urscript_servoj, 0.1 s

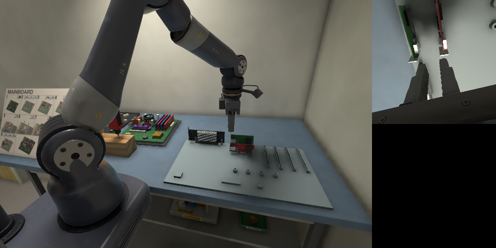R joints 39 42 79 0 59 44, 444 -312 116, 1 0 -100, -99 -12 -1, 20. Torso joints 539. Base. Camera -183 -334 424, 86 28 -42, 27 -96 -7
servoj([0.6860, 0.7246, 1.3800, 0.0076, 1.0309, 0.7617])
rq_move(210)
set_torso([0.539])
set_base([0.000, 0.000, 0.0000])

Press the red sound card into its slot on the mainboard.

servoj([0.7534, 0.7674, 1.3514, 0.0022, 1.0249, 0.8017])
